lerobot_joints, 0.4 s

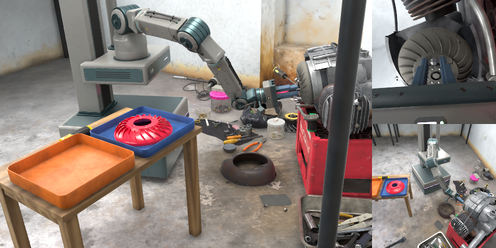R joints 32 89 31 86 -39 -76 85, 762 -43 393, 98 12 18, 13 29 -95, 21. Torso joints 122. Base. Camera 746 -1589 952, -25 87 -42, 97 25 -6
{"j1.pos": 32.1, "j2.pos": 88.5, "j3.pos": 30.9, "j4.pos": 86.4, "j5.pos": -39.2, "j6.pos": -76.5, "j7.pos": 84.9, "grip.pos": 19, "t1.pos": 122.4, "forward.pos": 0.0, "left.pos": 0.0, "turn_left.pos": 0.0}

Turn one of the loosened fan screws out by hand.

{"j1.pos": 38.5, "j2.pos": 93.2, "j3.pos": 39.8, "j4.pos": 85.9, "j5.pos": -46.6, "j6.pos": -70.8, "j7.pos": 118.3, "grip.pos": 19, "t1.pos": 122.4, "forward.pos": 0.0, "left.pos": 0.0, "turn_left.pos": 0.0}
